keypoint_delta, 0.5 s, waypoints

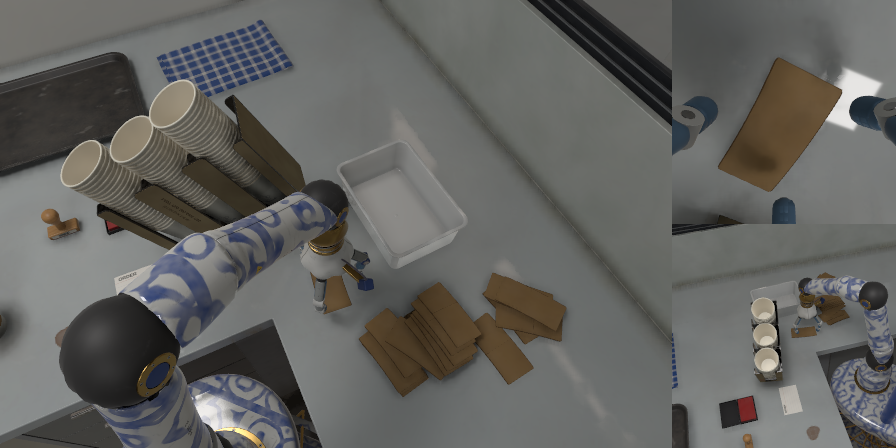R -32 783 349, 0 100 -1, -96 0 -27, 95, tips 0 -56 147, 48 28 147, -48 28 147. Base. Camera 831, -2 86 52, 100 3 0

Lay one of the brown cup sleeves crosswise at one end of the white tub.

R485530510503500502495500500t500500500i500500500m500500500 B500500500
